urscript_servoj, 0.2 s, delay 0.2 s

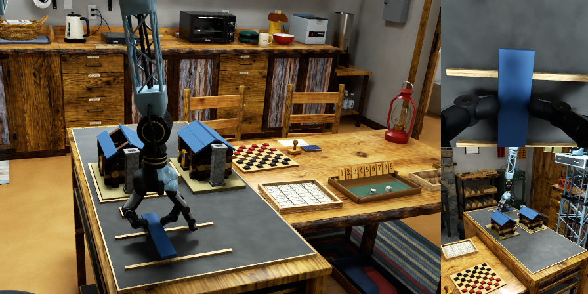R joints 47 80 4 92 -25 8 -21, 502 -412 917, 1 0 -100, 100 0 1, 32, tips 0 -29 159, 30 102 173, 0 26 160, -30 98 175. Torso joints 961. Camera 226 -1469 1564, 37 86 -36, 93 -37 7
servoj([0.8138, 1.3978, 0.0705, 1.6143, -0.4421, 0.1392, -0.3638])
rq_move(202)
set_thumb([0.000, -0.029, 0.159])
set_index([0.030, 0.102, 0.173])
set_middle([0.000, 0.026, 0.160])
set_ring([-0.030, 0.098, 0.175])
set_torso([0.961])

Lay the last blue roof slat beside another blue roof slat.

servoj([0.7417, 1.2386, 0.0474, 1.8615, -0.4094, -0.0050, -0.3181])
rq_move(227)
set_thumb([0.000, -0.014, 0.151])
set_index([0.030, 0.096, 0.175])
set_middle([0.000, 0.003, 0.149])
set_ring([-0.030, 0.095, 0.176])
